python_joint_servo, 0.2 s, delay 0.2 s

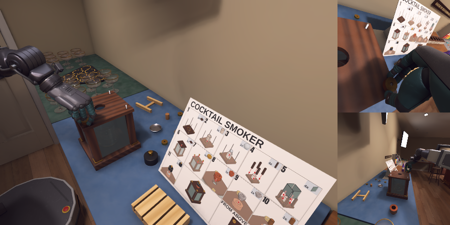R joints 68 98 59 3 -61 -5, 307 -589 1079, 0 0 -100, 44 -90 0, 20, tips 12 29 121, 23 64 123, 6 64 122, -8 30 74, -17 32 65. Torso joints 706. Base. Camera 71 -1134 1457, 64 52 -56, 61 -79 -2
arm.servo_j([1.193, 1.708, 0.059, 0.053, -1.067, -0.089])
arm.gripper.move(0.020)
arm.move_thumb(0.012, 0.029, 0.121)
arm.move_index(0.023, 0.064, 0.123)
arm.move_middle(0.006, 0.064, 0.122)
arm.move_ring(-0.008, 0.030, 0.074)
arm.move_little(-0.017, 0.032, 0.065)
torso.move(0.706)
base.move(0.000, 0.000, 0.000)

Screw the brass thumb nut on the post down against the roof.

arm.servo_j([1.029, 1.703, 0.084, -0.536, -1.320, 0.990])
arm.gripper.move(0.005)
arm.move_thumb(0.018, 0.046, 0.116)
arm.move_index(0.022, 0.056, 0.121)
arm.move_middle(0.006, 0.059, 0.120)
arm.move_ring(-0.008, 0.029, 0.067)
arm.move_little(-0.016, 0.031, 0.059)
